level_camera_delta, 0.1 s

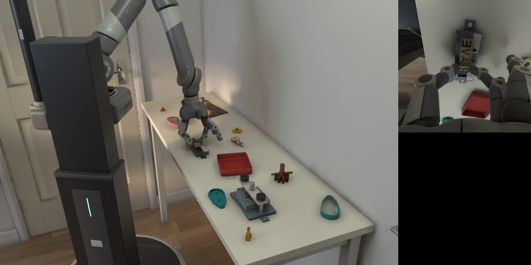R -44 697 1387, 5 100 3, 92 -6 39, 19, tips 0 -24 175, 30 99 175, 0 19 178, -30 94 176. Base. Camera 749, -2 43 90, 100 5 0

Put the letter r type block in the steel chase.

R500505500500499500485t500508498i500500500m500487495r500501500 B500500500
